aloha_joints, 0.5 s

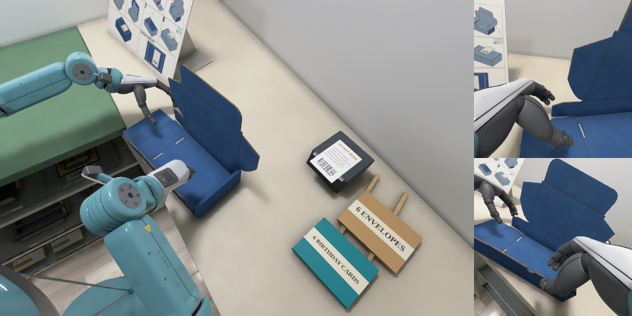R joints 51 17 -61 115 14 -94 80, 474 -5 94, 4 26 -96, 99 -13 1, 29, tips 16 25 124, 22 68 125, 5 68 126. L joints 47 36 -36 76 71 -49 33, 624 196 64, -2 -69 -72, -99 -8 10, 78, tips 15 0 125, 21 -93 126, 4 -93 125. Torso joints 286. Base. Camera 371 -274 644, 40 31 -86, 64 -76 2
[0.828, 0.624, -0.632, 1.321, 1.234, -0.849, 0.574, 0.81, 0.015, 0.000, 0.125, 0.021, -0.093, 0.126, 0.004, -0.093, 0.125, 0.886, 0.303, -1.069, 2.016, 0.253, -1.648, 1.395, 0.30, 0.016, 0.025, 0.124, 0.022, 0.068, 0.125, 0.005, 0.068, 0.126, 0.286, 0.000, 0.000, 0.000]

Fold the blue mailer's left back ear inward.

[0.832, 0.603, -0.634, 1.298, 1.221, -0.842, 0.605, 0.81, 0.015, 0.000, 0.125, 0.021, -0.093, 0.126, 0.004, -0.093, 0.125, 0.891, 0.310, -1.089, 2.005, 0.268, -1.628, 1.395, 0.26, 0.016, 0.028, 0.124, 0.022, 0.065, 0.125, 0.005, 0.065, 0.126, 0.286, 0.000, 0.000, 0.000]
